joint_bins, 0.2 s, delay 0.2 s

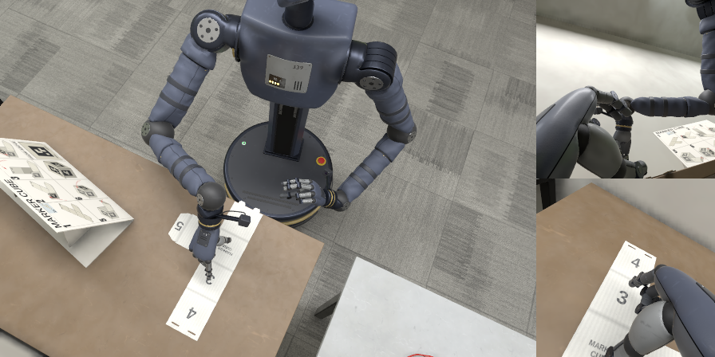R joints 50 23 -52 96 26 -84 68, 613 -72 63, 3 23 -97, 98 -21 -2, 72, tips 15 -12 123, 15 106 124, 6 43 75, -10 40 66, -21 39 60. L joints -6 33 -34 92 -7 68 37, 355 67 41, 35 -94 1, 1 0 -100, 65, tips 15 -6 124, 24 -84 125, 6 -88 125, -10 -40 66, -21 -39 60. Torso joints 647. Base. Camera 831 82 1196, -40 -6 -91, -24 97 4

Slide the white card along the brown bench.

127 128 128 127 127 130 128 191 128 128 128 128 128 128 128 128 128 128 128 128 128 128 128 134 122 126 113 126 135 128 87 128 123 128 128 129 128 128 133 128 128 128 128 128 128 128 128 128 128 128
